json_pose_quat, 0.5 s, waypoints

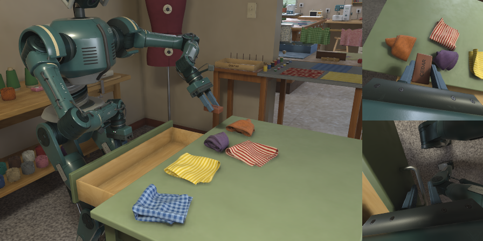R 202 -6 713, 10 1 -100, -100 1 -10, 28. L 526 196 918, 64 0 -77, 0 -100 0, 39. Base. Camera 1148 -985 1362, -51 78 -35, 84 55 -2
{"right": {"position": [0.202, -0.006, 0.713], "rotation": [0.037, -0.702, 0.711, -0.032], "gripper": 0.028}, "left": {"position": [0.526, 0.196, 0.918], "rotation": [0.000, -0.941, 0.000, -0.340], "gripper": 0.039}, "base": [0.000, 0.000, 0.000]}

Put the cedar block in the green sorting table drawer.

{"right": {"position": [0.199, -0.011, 0.801]}, "left": {"position": [0.526, 0.196, 0.917], "gripper": 0.030}}
